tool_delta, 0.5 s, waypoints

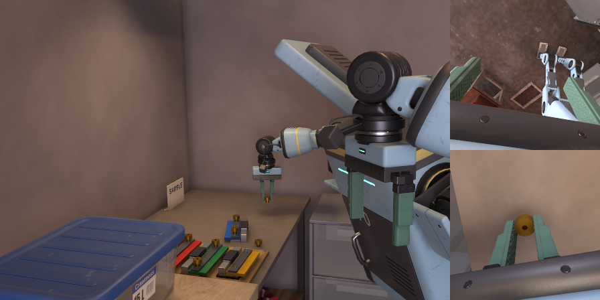R 152 505 1764, 0 100 1, -100 0 3, 23. L 213 225 633, 1 100 -1, -21 1 98, 110. Base. Camera 589, -1 17 98, 100 3 0

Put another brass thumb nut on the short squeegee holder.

R616527488500501440477 L500500501499501500500 B500500500
